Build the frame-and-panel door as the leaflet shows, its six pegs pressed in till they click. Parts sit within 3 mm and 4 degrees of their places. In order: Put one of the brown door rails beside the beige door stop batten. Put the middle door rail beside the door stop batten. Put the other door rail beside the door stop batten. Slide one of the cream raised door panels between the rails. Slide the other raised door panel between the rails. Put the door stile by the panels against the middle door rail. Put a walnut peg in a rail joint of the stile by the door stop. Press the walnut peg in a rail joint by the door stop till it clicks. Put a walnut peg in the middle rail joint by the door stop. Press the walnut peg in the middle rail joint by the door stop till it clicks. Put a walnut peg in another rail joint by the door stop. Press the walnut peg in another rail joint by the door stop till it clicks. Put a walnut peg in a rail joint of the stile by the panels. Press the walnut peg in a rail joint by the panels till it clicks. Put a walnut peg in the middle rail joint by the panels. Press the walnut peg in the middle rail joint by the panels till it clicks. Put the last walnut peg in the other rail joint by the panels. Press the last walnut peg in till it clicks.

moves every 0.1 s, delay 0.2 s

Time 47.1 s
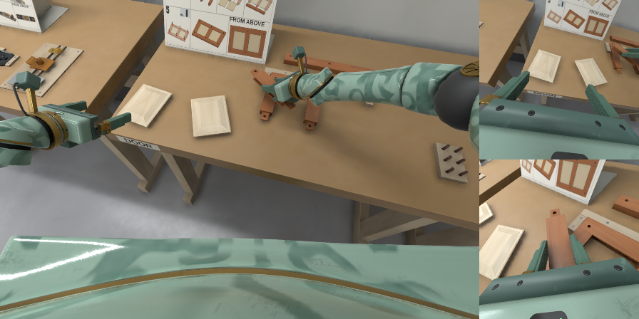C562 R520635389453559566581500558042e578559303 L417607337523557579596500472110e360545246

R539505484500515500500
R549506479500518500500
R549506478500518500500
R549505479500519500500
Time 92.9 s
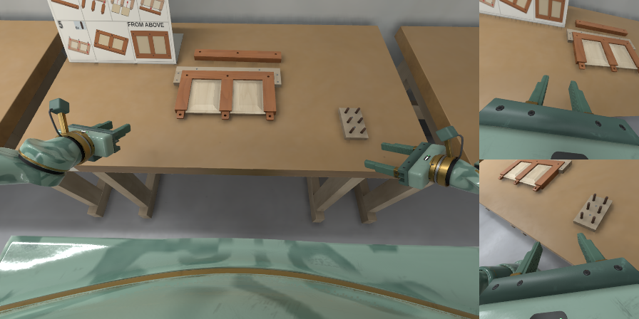C562 R587633323446560559574500567069e633544249 L413622334516558580598500480040e360543251

L472491471500504500500
L481494480500503500500
L490497490500502500500
L497499498
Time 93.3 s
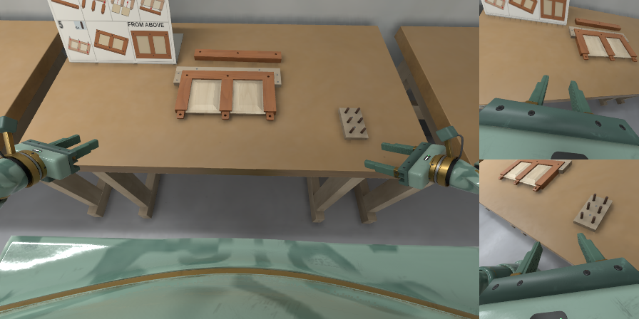C562 R587633323446560559574500567069e633544249 L400618321522558579596500473040e358538232

L500500501
hold
B501499502
B503497509
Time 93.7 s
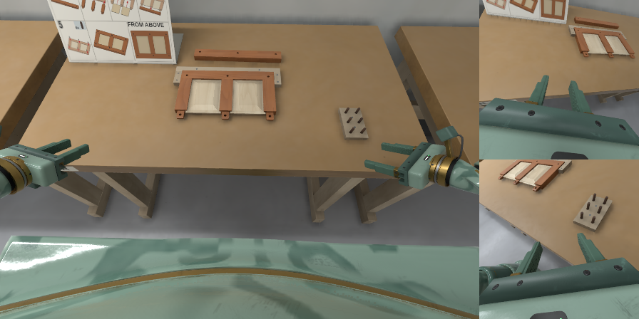C562 R587633323447560559574500567069e633544249 L399618320523558579596500472040e358538231

B507494521
B512491533
B516487544
B520484553
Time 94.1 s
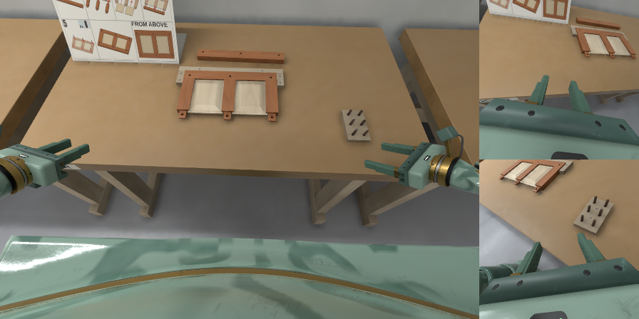C562 R587633323447560560574500567069e634544252 L399618320523557579596500472040e359538230

R500500500 B523482563
B526481570
B528479575
B529478579
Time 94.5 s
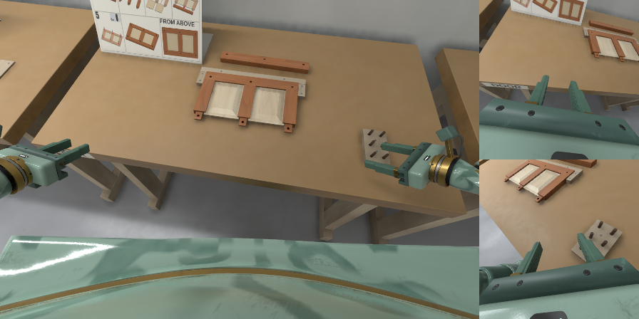C562 R586633323446560560574500567069e634544254 L399618320523557579596500472040e359538229

B530478581
B531477582
B530478579
B528479576
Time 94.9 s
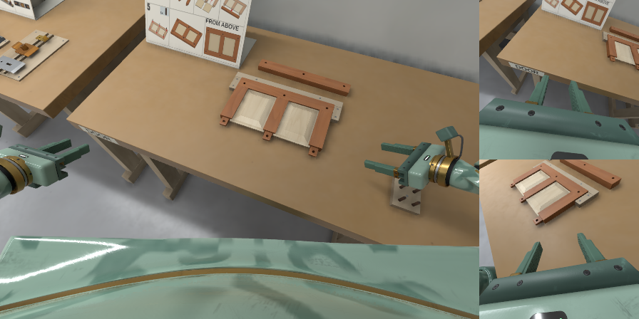C562 R586633323446560559574500567069e634544254 L398618320523557579596500472040e359538229

B526480571
B524482565
B521484557
B517486547
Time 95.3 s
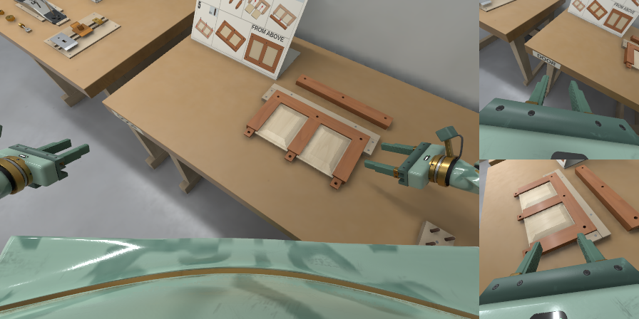C562 R586633323446560559574500567069e634544253 L399618320523557579596500472040e359538229

B513489536
B509493525
B505496513
hold
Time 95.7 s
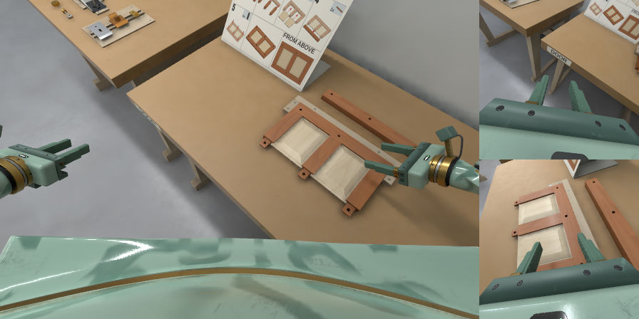C562 R586633323446560559574500567069e633544250 L398618320523558579596500472040e358538230

hold
R502500502
R513503514
R524506527
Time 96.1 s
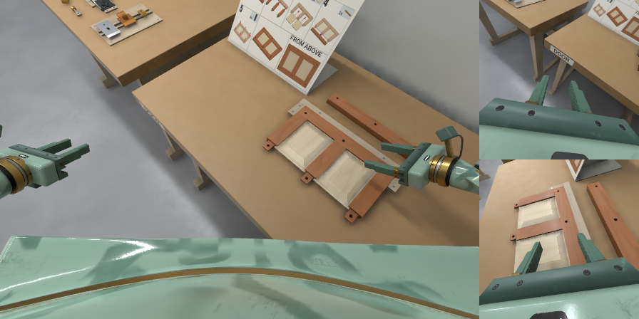C562 R586633323447560559574500567069e633544249 L399618320523557579596500472040e358538231

R531507534
R532507535
R532507534
R531507533
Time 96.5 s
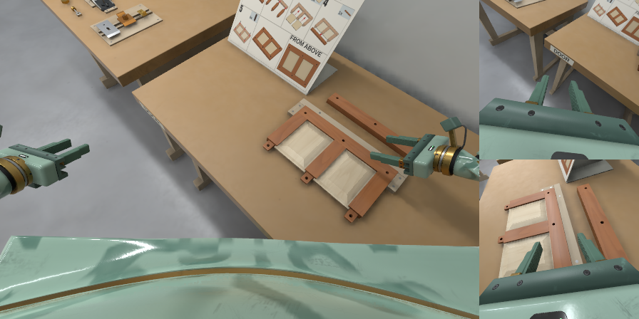C562 R596636334446560559574500567069e630545260 L399618320523558579596500472040e358538231

R529507531500500499500e484517526
R525506527e485520520
R517504517
R509501508
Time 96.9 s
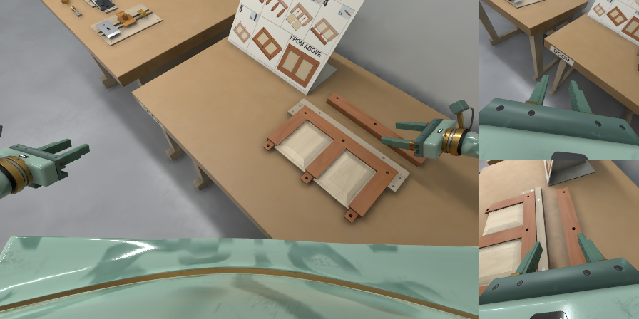C562 R609639347446560559574500568069e623551271 L399618320523558579596500472040e358538231

R503500503
hold
hold
hold
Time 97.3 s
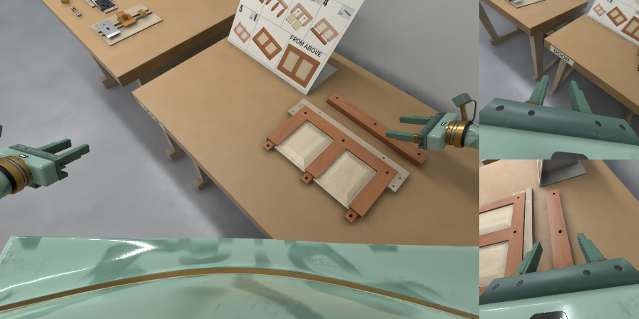C562 R612639351446560559574500567069e622553273 L399618320523558579596500472040e358538231

R495509504
R489519508
R487525510
R491523509
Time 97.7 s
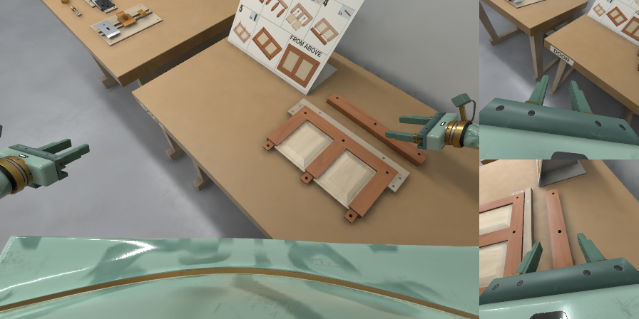C562 R611642352446560559574500567069e619557276 L399618320523557579596500472040e358538231

R495514505
hold
hold
R500499500501500500460
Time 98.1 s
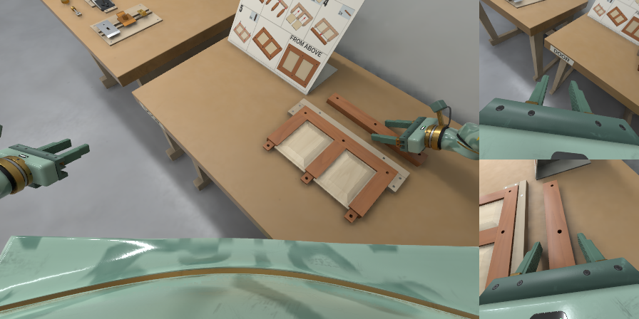C562 R607650355446560559574500567069e614564278 L399618320523558579596500472040e358538231

R500500500500500500460
R500500499500500500460
R500500499500500500490
R500500500500500500490
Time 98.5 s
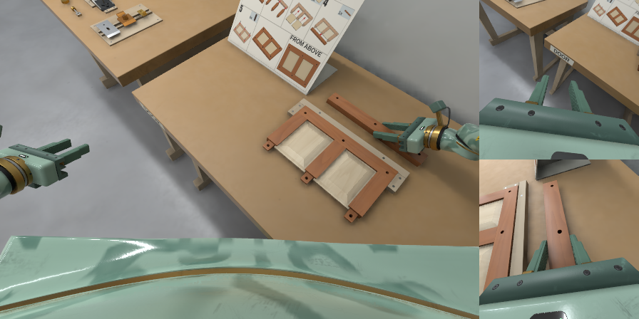C562 R607649355446560559574500567041e614564278 L399618320523558579596500472040e358538231

R500500500500500500490
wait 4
R498483498
R494468495
R487464490
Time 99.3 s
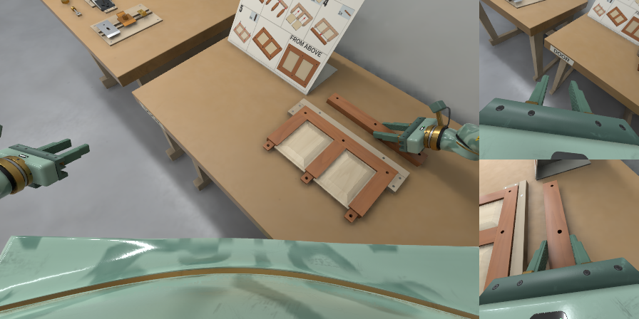C562 R607649355446560559574500567042e616561277 L399618320523557579596500472040e358538231

R478472483
R469482477500499501500
R461490471
R456498468
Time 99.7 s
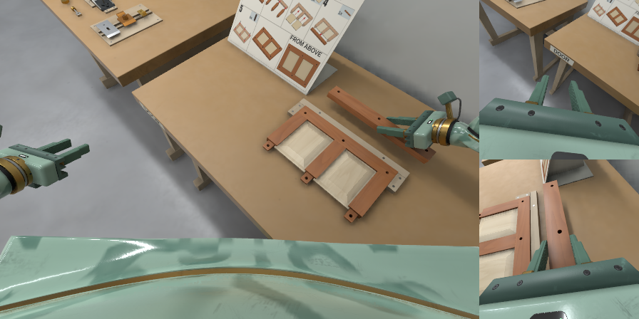C562 R601637350447560559574499567042e625547269 L399618320523557579596500472040e358538231

R453503466500498501500
R452506465
R454505467
R463504472
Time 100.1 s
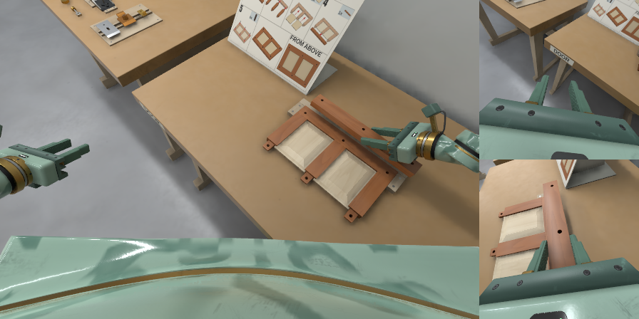C562 R583636337446560559573500568042e629549260 L399618320523557579596500472040e358538231

R473503479
R478502484501498501500
R485501490
R494499496
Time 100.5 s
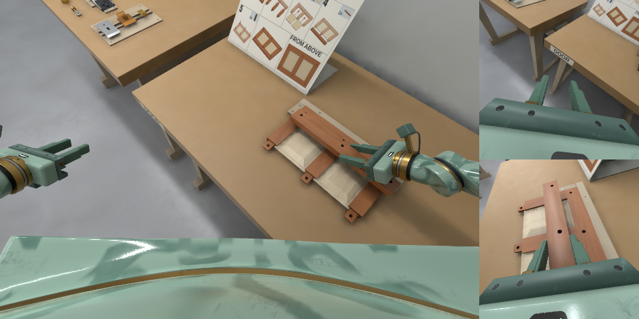C562 R569638326445560558573500568042e630557250 L399618320523557579596500472040e358538231

R499499499
hold
hold
B498502501
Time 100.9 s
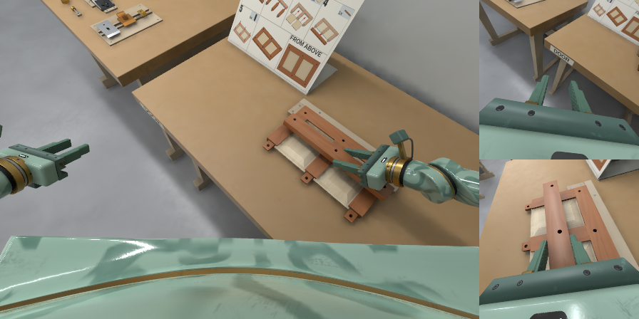C562 R566639324444560558572500569042e630559249 L399618320523558579596500472040e358538231

B493508501
B486515501
B479521501
B475526501
B472530501
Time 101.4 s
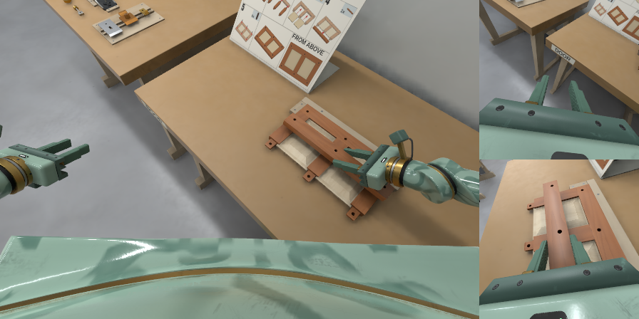C563 R566639324444560558572500569042e628559247 L398618320523558579596500472040e356538229

B470531502
B470531502
B472529502
B475526501
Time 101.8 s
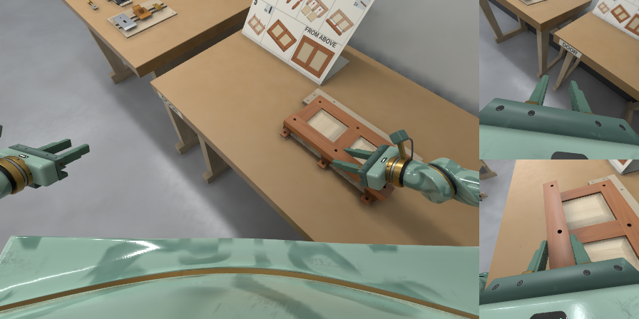C562 R566639324444560558572500569042e629559247 L399618320523558579596500472040e357538229

B479521501
B485516500
B492509500
hold
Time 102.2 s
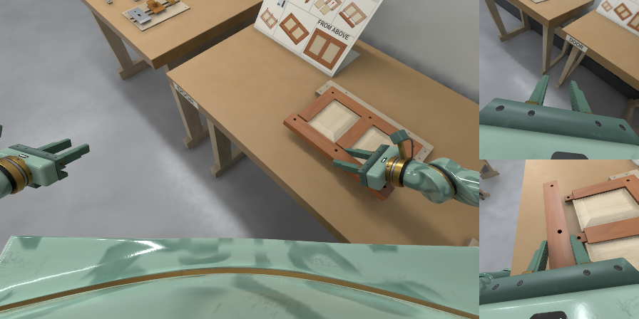C562 R566638325444560558572500569042e630559249 L399618320523557579596500472040e358538231

hold
hold
hold
hold
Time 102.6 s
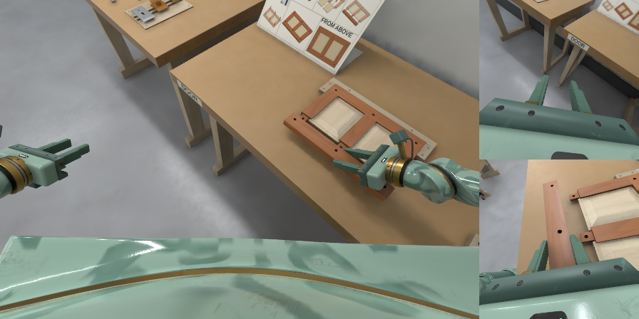C562 R566639324444560558572500569042e630559249 L398618320523558579596500472040e358538231

hold
hold
R505518505
R508533509
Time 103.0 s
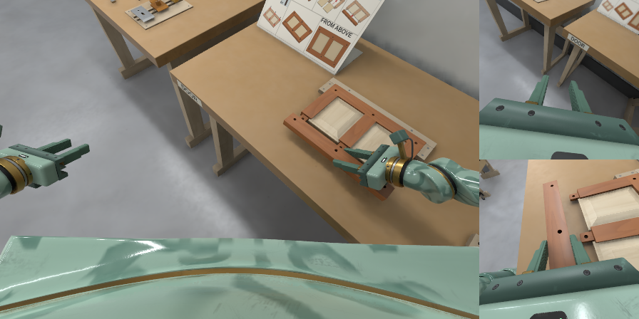C562 R566639324444560558572500569042e630559249 L399618320523557579596500472040e358538231

R506527508500500499500
R503511503
hold
hold
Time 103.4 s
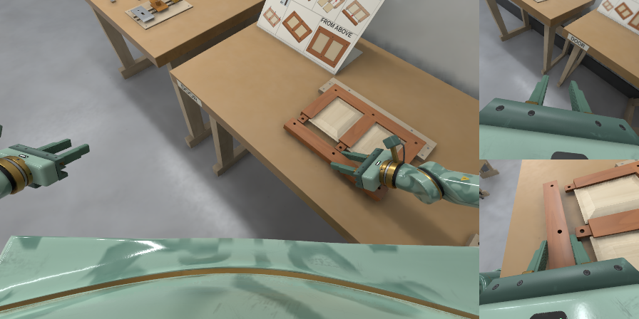C562 R568648327445560558572500569042e627562255 L399618320523558579596500472040e358538230

hold
hold
hold
hold
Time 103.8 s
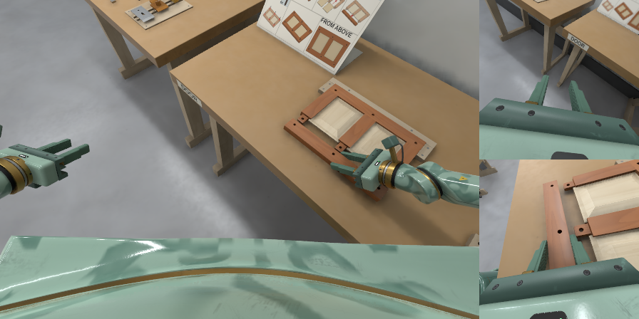C562 R568648327445560558572500569042e627562255 L399618320523558579596500472040e358538231

hold
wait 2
R502501501500501501500
R504503503
R505503505500501500500
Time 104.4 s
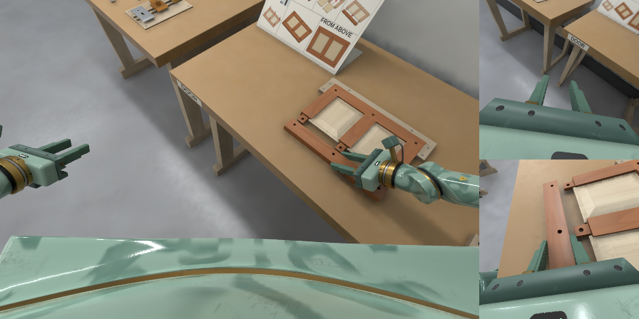C562 R569648327445560558573500569042e627562255 L399618320523557579596500472040e358538231

R506502506
R507501506
R508501506
R508501507
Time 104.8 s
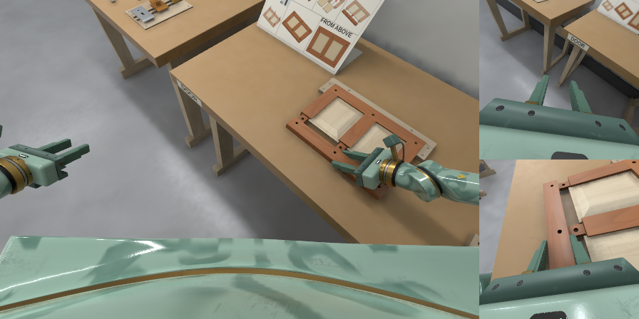C562 R571649330445560558573500568042e627562258 L399618320523557579596500472040e358538231

R507501506
R505501504
hold
hold
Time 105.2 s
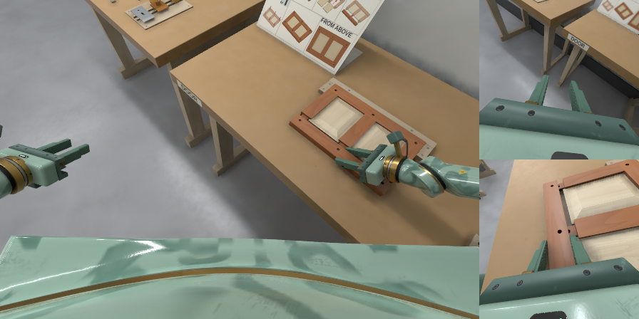C562 R573649332445560558573500569042e626560260 L399618320523557579596500472040e358538231

hold
R501500500499501500510
R500499500499501500504
hold
hold
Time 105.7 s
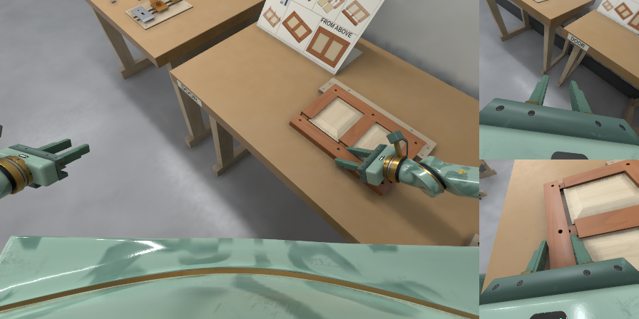C562 R573649331445560558573501568049e627560260 L399618320523557579596500472040e359538231

hold
hold
hold
hold
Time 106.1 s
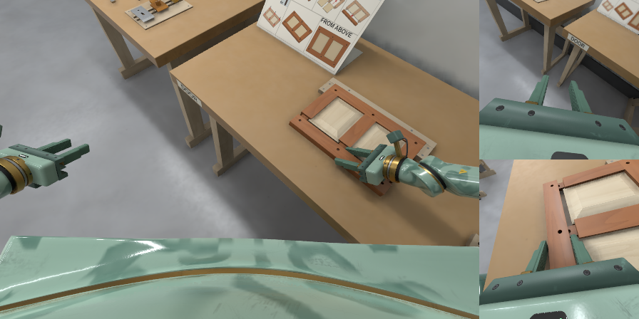C562 R573649331445560558573501568045e626560260 L399618320523557579596500472040e358538231

R500488500
R499477500
R495477498
R489485495
R481493491
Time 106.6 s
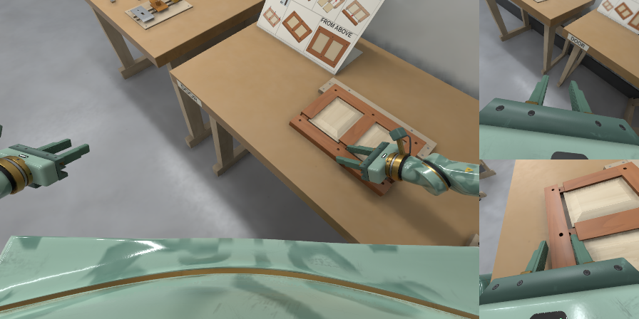C562 R572643331446560558573501568046e628557257 L399618320523557579596500472040e358538231

R475497489
R473499487500499500500
R477501489
R482504492
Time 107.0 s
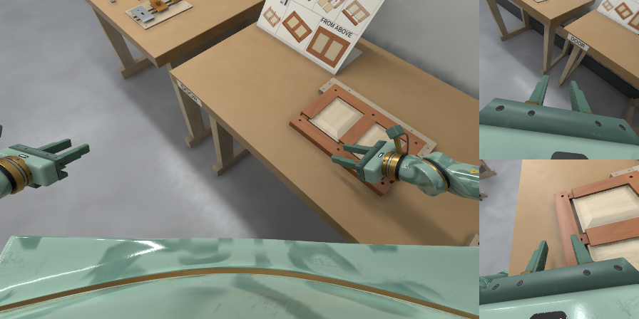C562 R564641328446561558573501568046e628564249 L399618320523558579596500472040e358538231

R488512495
R494520498
R500519502
R504512505
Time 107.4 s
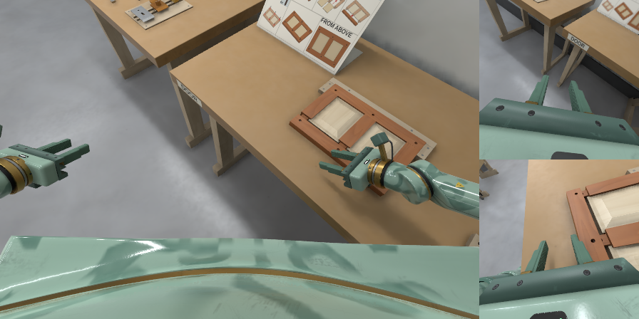C562 R558644325445561558573501568046e625572246 L399618320523557579596500472040e358538231

R509505508
R511501510
R512500510
R511500509
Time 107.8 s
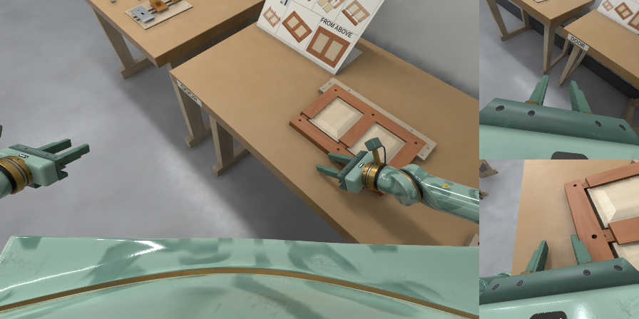C562 R560649327445560558573501569045e625570251 L399618320523557579596500472040e358538231

R507499506
R505499503
hold
hold
